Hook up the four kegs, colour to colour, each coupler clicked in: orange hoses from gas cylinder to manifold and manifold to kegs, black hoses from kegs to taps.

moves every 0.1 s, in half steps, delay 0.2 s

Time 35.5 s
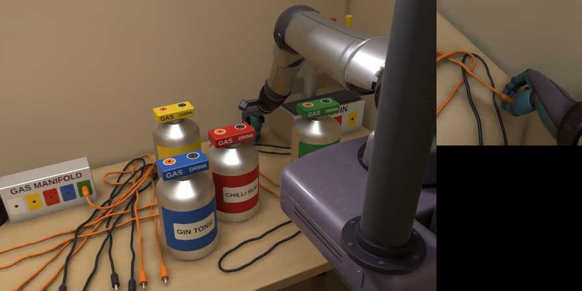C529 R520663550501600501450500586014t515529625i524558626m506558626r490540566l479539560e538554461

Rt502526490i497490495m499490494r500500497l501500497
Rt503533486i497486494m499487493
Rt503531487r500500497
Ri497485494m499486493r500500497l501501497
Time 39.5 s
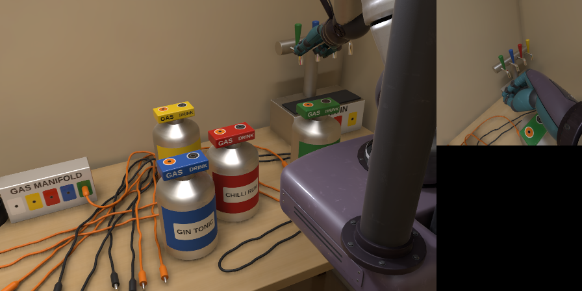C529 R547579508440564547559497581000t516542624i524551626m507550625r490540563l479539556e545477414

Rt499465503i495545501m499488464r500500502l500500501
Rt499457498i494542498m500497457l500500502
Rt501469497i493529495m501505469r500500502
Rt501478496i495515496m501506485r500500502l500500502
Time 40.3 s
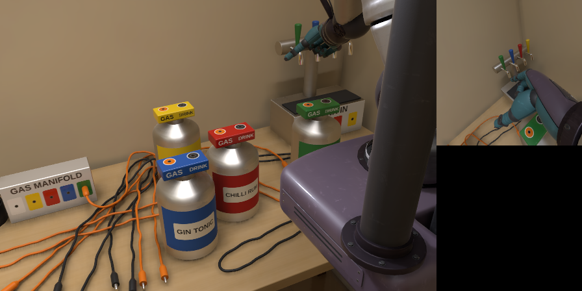C529 R547579508440564547559497581070t515489623i516604624m506543575r490540566l479539559e545477414

R492538522484502490500t500517499i499488501
R485564538473502483500t500516496i500487500
R480582548465504477500t500512490i500489491
R478596552460508471500t501512485i501488485
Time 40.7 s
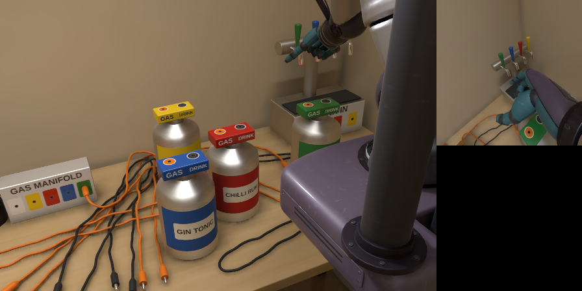C529 R547583510442568544559499580051t515502623i515594625m506543575r490540566l479539560e544478415

R475604552458510468500t501512487i501489484
R474606547456512466500t501512492i501490490
R475606542458514465500t501511497i501490496
R477604535458518465500t501511499i501490499
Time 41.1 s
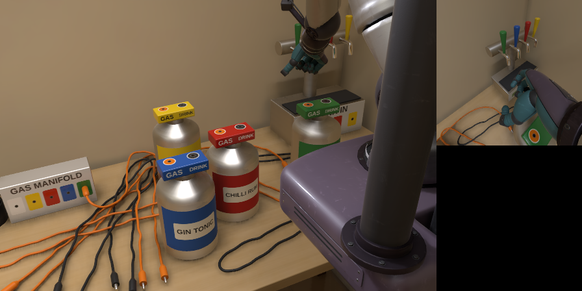C529 R543599518455585529563507577029t516517608i516578610m506543575r490540566l479539560e540485425

R476602528459520463500t500501499i500499499e465586571
R477596519461524462500t500503498i501496498m500500498r500500498l500500498e461594566
R479594512463526461500t501501500i501495500m500500499r500500501l501500500e456604563
R481590502464528462500t500498499i501494499r500500499e451612556
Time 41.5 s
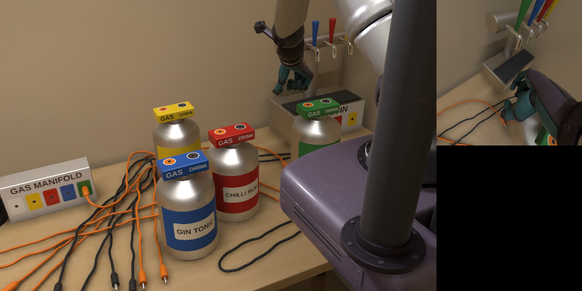C529 R540619524477597508573511567016t517526606i517570607m506543574r490540566l479539559e534500439

R483590496465530464500t501505498i502489497m500500498r500501498l500500498e448622550
R486596486468532464500t500501500i499500500m500500501r500500501l500500501e454634548
R488602482469534466500t500506499i500496499m500500499r500500499l500500499
R493608479477528472500t500500502i499504503m500500502r500500502l500500502
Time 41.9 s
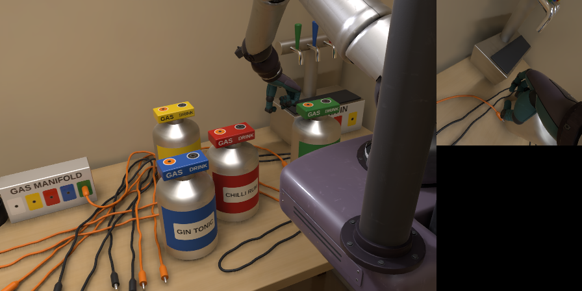C529 R538632524495600492584508554009t517528605i519561605m506543572r490541564l479539558e528514446

R497606484483522480500r500500501
R500594487491512489500l500500501
R501574492
R502546496499502498500
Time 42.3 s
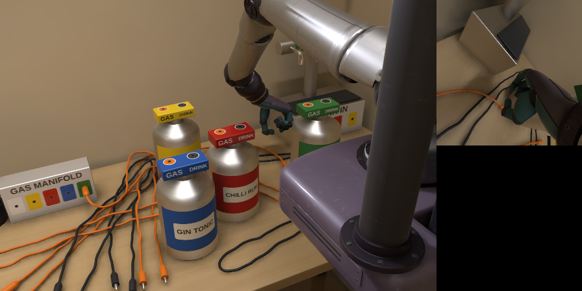C529 R536649521508597479592501540008t518530606i518564608m506543574r490540566l478539560e523536452

R503522497
hold
hold
hold
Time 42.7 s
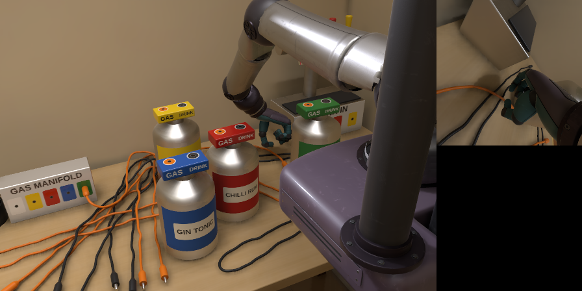C529 R536657520509597478592500539009t518530607i518564608m506543574r490540566l478539560e522546454

hold
hold
R503498500
R504498502
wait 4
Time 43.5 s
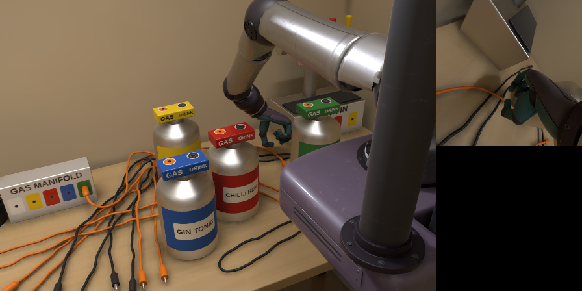C529 R537657520509597478592500539009t518530607i518564608m506543574r490540566l478539560e523547454

R502506499
R500514500
R500526500
R499534498
R499538498
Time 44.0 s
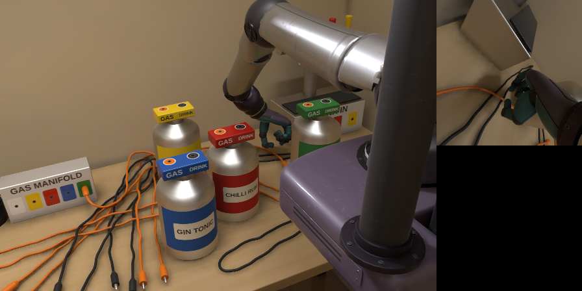C529 R537658521509597478592500539009t518530607i518564608m506543574r490540566l478539560e523547454

R500536500
R502532499
R502524499
R502514499
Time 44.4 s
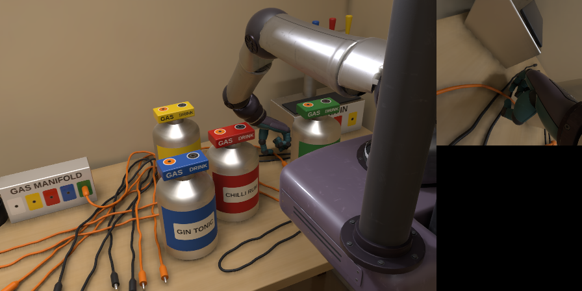C529 R536664521509597478592500539009t518530607i518564608m506543574r490540566l478539560e523553455

hold
hold
hold
hold
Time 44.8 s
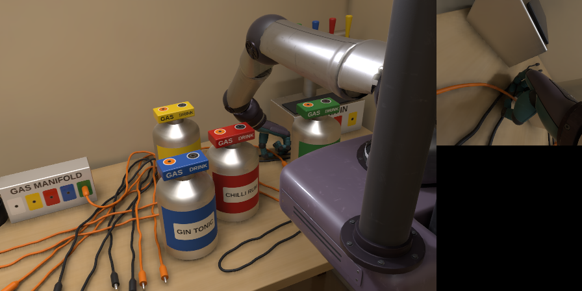C529 R536667521509597478592500539009t518530607i518564608m506543574r490540566l478539560e523556455

R502502499
R502504499
R502506499
R502508499
R502510499
R502498499
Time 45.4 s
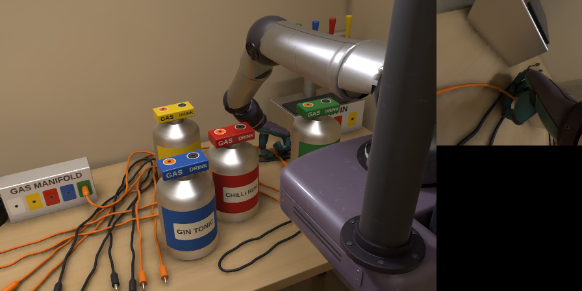C529 R536667521510597478592500539009t518530607i518564608m506543574r490540566l478539560e523557455

hold
hold
hold
hold
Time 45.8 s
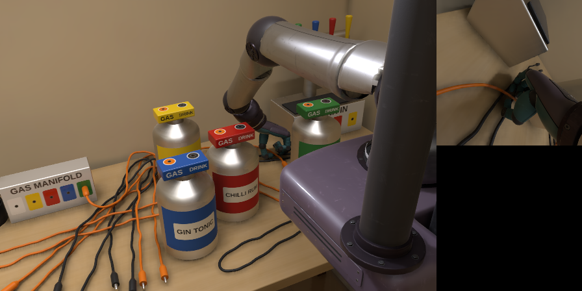C529 R536667521510597478592500539009t518530607i518564608m506543574r490540566l478539560e523557455

Ri499501501
Rt500505500i500495500
hold
Ri501495500
Rt500502500i501495500
Ri501495500
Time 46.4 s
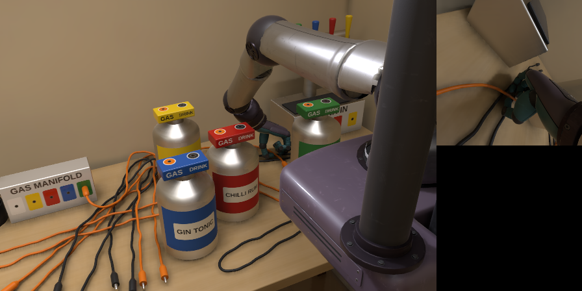C529 R537667521509597478592500539005t518533607i518562608m506543574r490540566l478539560e523557455

Rt500501500i501495500
Rt500496500i500494500
Ri500494500
Ri501494499
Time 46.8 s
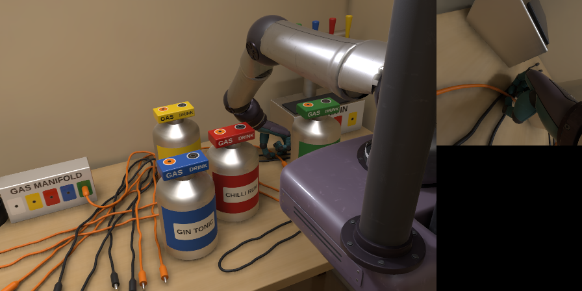C529 R537667521509597478592500539000t518535607i519557608m506543574r490540566l478539560e523557455

Ri501494499
Ri501495498
Ri501495499
R500502497t501506498i501496497m500500499r500500499l500500499
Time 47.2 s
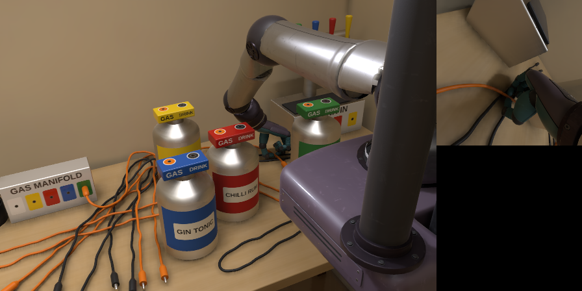C529 R537667521509597478592500539001t518531607i519552608m506543574r490540566l478539560e523557455

Rt501513494i502490493m500500497r500500497l501500497
Rt502519491i503486489
R500502497i503485489m500500497r500500497
Rm500500497r500500497l501500497
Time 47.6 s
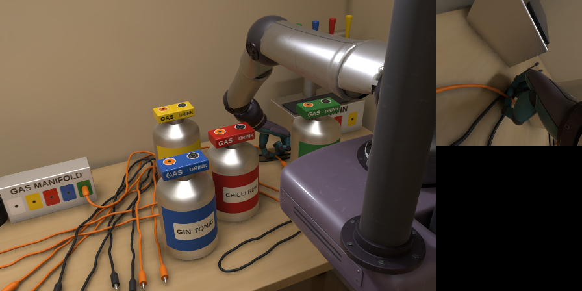C529 R536667521509597478592500539000t518533606i520550608m506543573r490540565l478539559e523557455

Rt502517491m500500497
R503502497m500500497r500500497
Rm500500497r500500497l500500498
Rm500500497l500500498
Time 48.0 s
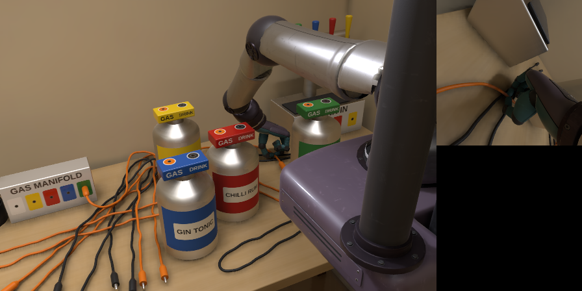C529 R536667521509597478592500539000t518535606i519550608m506543568r490540561l479539555e523557455

Rm500500497r500501497l500501498
Rm500500497
Rm500501498l500501499
R502498499m500501498r500501499l500501499
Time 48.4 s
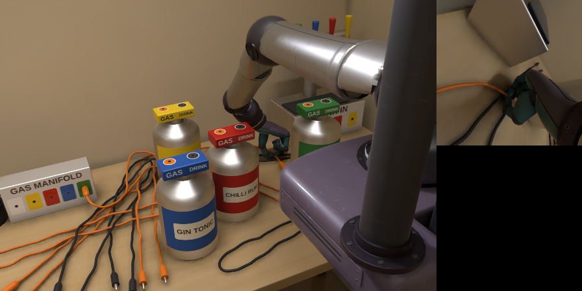C529 R536667521509597478592500539000t518535606i519550608m506543565r490540558l479540553e523557455

R500494497500504500500m500501499
R501488494500508500500m500501499r499501499l500501499
R495480491500516500500i504484488r499501499
R487472490500524500500
R469476484500532500500t502517490r500501499
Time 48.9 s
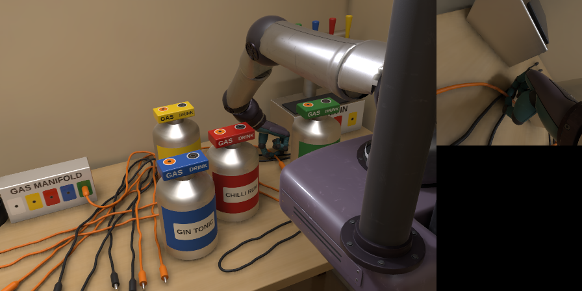C529 R536667521509597478593500537000t518535606i519550608m506545563r490542557l478541551e523557455

R451484478500538500500
R443498475498540501500
R447508476498538501500r500501500
R461514481498530501500
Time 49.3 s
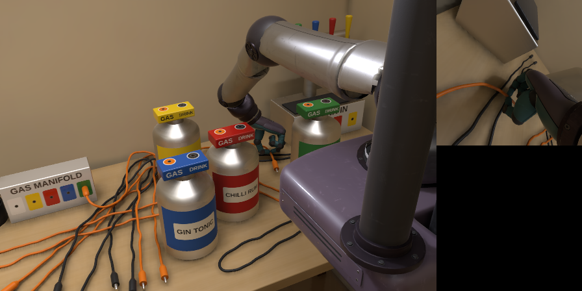C529 R532663519506597477597500522000t518535606i519550608m506545562r490542556l478541551e523558455

R476516486500522500500
R487512490
R495506494500506500500
hold
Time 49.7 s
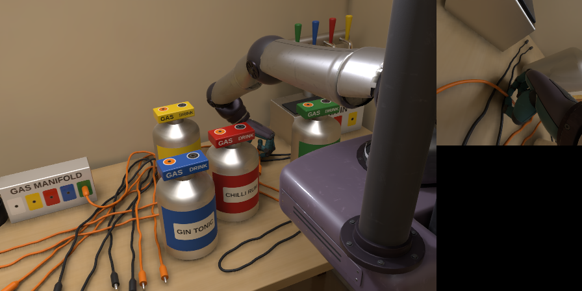C529 R523665516501597476600500503000t518535606i519550608m506545562r490543556l478541551e524569454

hold
hold
hold
Rt501513493i502489492m500500502r500499501l500500501
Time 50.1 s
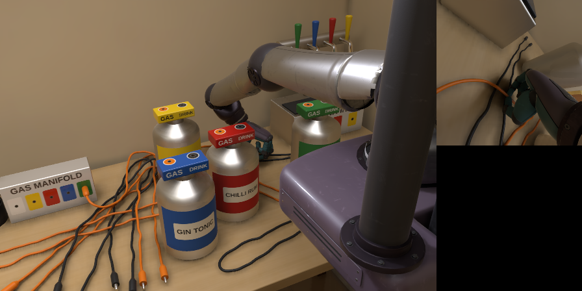C529 R523666515501597476600500501000t518535606i519550608m506545562r490543556l478541551e524570454

Rt500503498i500502497m500498506r500497503l501498503
Rt500495501i498514500m500499507r500498506l501498505
Rt500492502i498516500m500499508l501498507
Rt500490503i498515501m500500506r500500504
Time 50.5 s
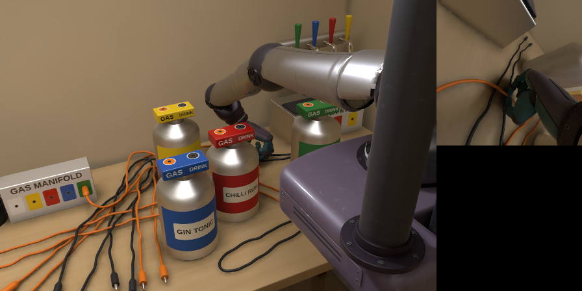C529 R523666515500597476600500502000t518535606i519553607m506544566r490541558l479540553e524570454

Rt499495500i499506501m500499504
Rt500499498i500501500m500500502r500500502l500500502
Rt500501498i500498500m500500501r500500502
Rr500500502
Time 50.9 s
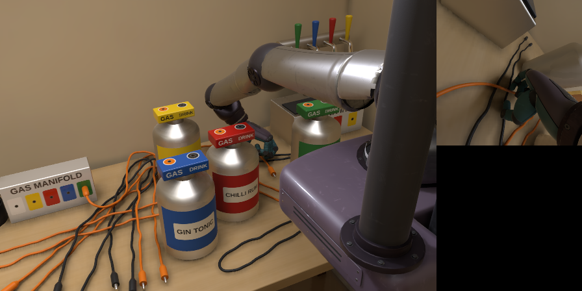C529 R523666515501597476600500502014t517527607i517568608m506543574r490541563l479539559e524570454

Rr500500502
R502490499
R502478499
R502458499
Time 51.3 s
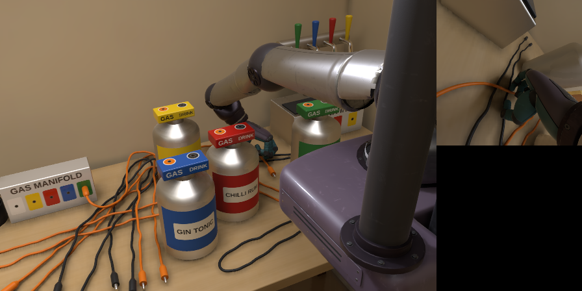C529 R523666515501597476600500501012t518527606i517567608m506543574r490541566l479539560e524570454

R503442497
R503426497
R503418497
R503424497
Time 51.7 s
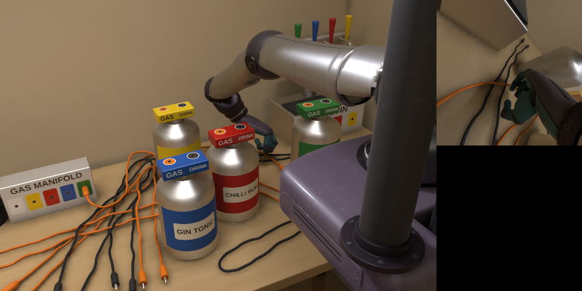C529 R523658515500597476600500502012t518528606i517566608m506543574r490541566l479539560e522560454

R503434497
R503456497
hold
R502490499
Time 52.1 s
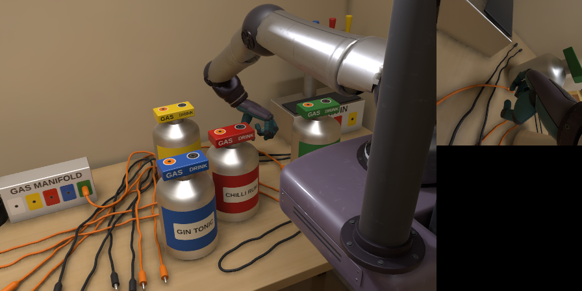C529 R523647515500597476600500502012t518528606i517566608m506543574r490541566l479539560e521549453

R502496499
hold
hold
B502500500
B510500500
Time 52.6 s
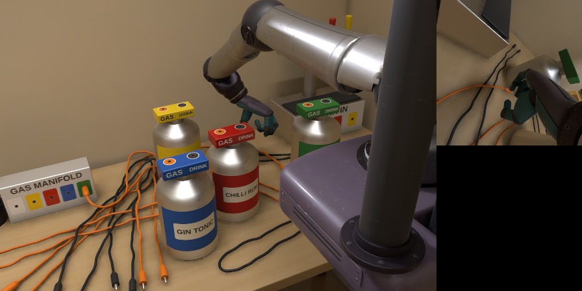C529 R523646515500597476600500502012t518528606i517566608m506543574r490541566l479539560e521549453

B519500500
B520500500
B512500500
hold
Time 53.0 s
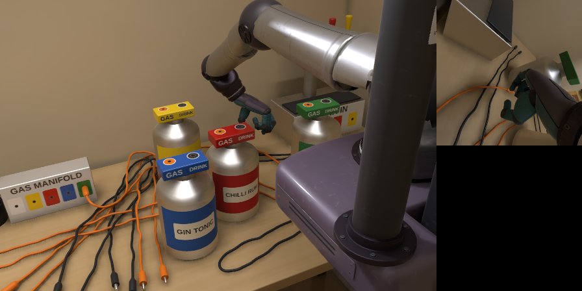C529 R521646520500597476600500502012t518528606i517566608m506543574r490541566l479539560e520549457

hold
hold
hold
hold
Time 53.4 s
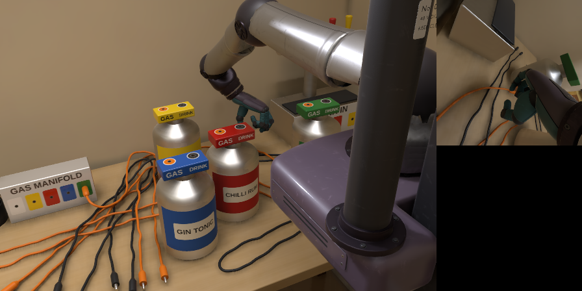C529 R520646521500597476600500502012t518528606i517566608m506543574r490541566l479539560e518548460

hold
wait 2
Rt500498504i499504506
Rt500487514i497516515
Rt500473518i498530516
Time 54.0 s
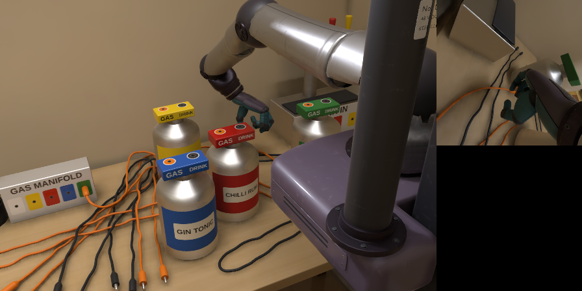C529 R520646521500597476600500502012t518528606i517566608m506543574r490541566l479539560e518549460

Rt499466513i499533509
Rt500473504
Rt498486499i501510498
Rt498494498
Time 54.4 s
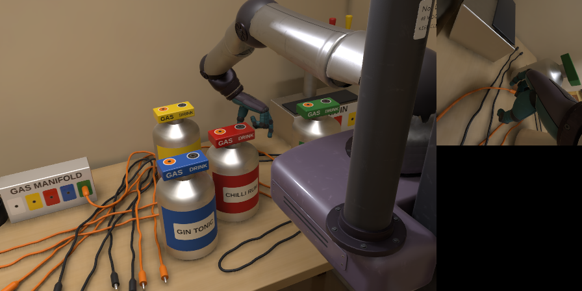C529 R520646521501597476600500502060t517497625i515601625m506543574r490541566l479539560e518549460

Rt498498499
Ri500503499
hold
hold
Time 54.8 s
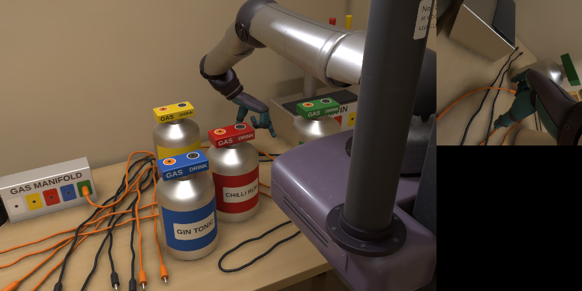C529 R520646521501597476600500502069t515488623i515602625m506543574r490541566l479539560e518549460

hold
R511494491492494499500t500514501i500492501
R522490482483486498500t500517501i500488501
R537484472471476496500t500516501i500488501
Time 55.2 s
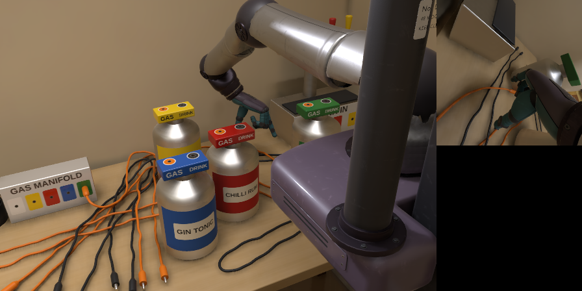C529 R520646521501597476600500502071t515488623i515604624m506543574r490541566l479539560e518549460

R546482465458468493500t500514500
R552484457450462490500t500514500i500492499
R554488453447458486500t500513500i500490499
R554500450446458482500t500511500i500489500
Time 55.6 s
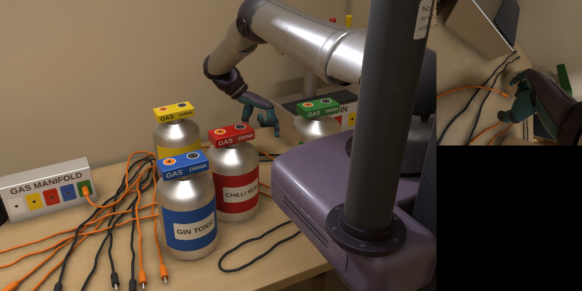C529 R526644517507591460599499515043t515509624i515591626m506543574r490541566l479539560e519547460

R553516451448458478500t500509500i500488500
R542542457457464479500t500508500i500488500
R532564466468472483500t500508500i500488500
R521568478481484490500t500500499i500497500
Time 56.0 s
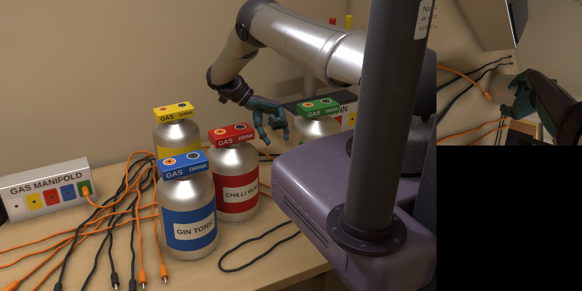C529 R535644508527575439592497538023t515522624i515576625m506543574r490541566l479539560e519549460

R513560487t501510497i501488497m500500498r500500498l500500498
R508538494t500501500i500497500m499500500r500499500l500500499
R505520496t501512498i501487497m500500498r500500498l500500498
Rt499498502i499502502m500500501r500500501l500500501
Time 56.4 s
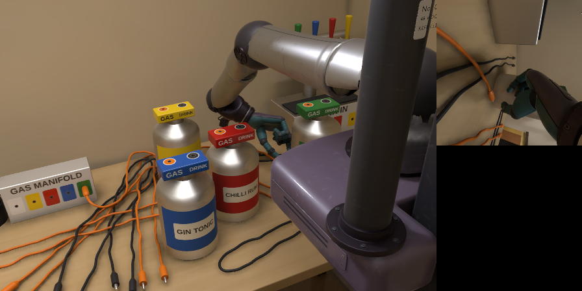C529 R538654504538565434588497547010t515529623i516565624m506543573r490541565l479539559e518560459

Rt500505499i500494498r500501500l501500500
Rt499494502i499505502m500500502r500500502l501500501
hold
R502502496l500500501
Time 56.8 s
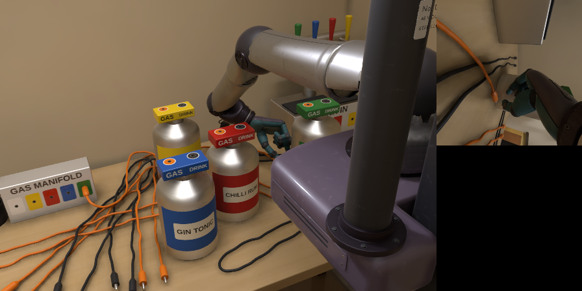C529 R538655504538565434588497547004t515533623i516561624m506543573r490541565l479539559e518563459

R501508494t500498500
R499516493
R498524491500498503500
R499526493
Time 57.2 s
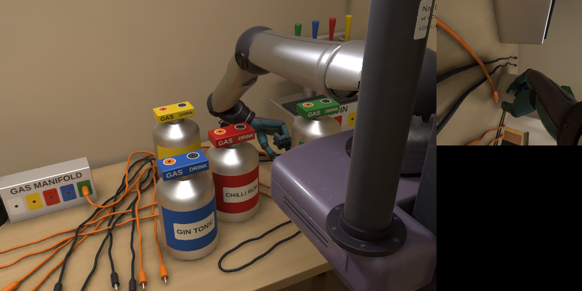C529 R538656504537566434588497547011t515528624i515565626m506543574r490540566l479539560e518563459

R501528494
R500528497500500500500
R502526499
R502522499
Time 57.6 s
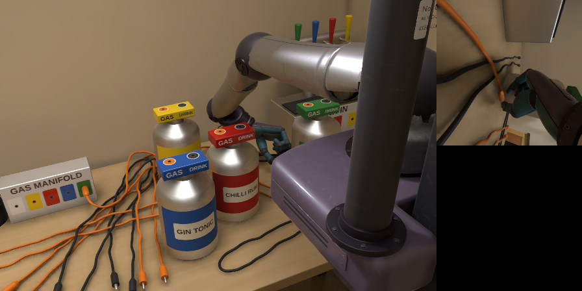C529 R538660503537566435588498548011t515528624i515565626m506543574r490540566l479539560e518566459

R502514499
R502510499
hold
hold
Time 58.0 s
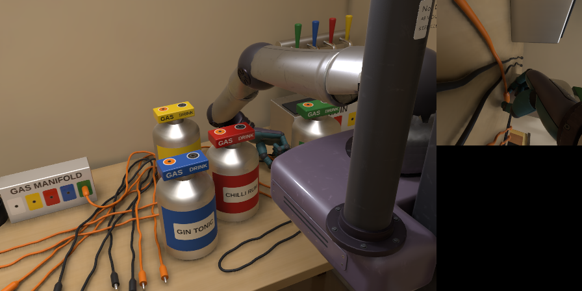C529 R538664503538565434588497548011t515528624i515565626m506543574r490540566l479539560e519572458

hold
Rt501505500i500493499
hold
Rt501505500i501494500
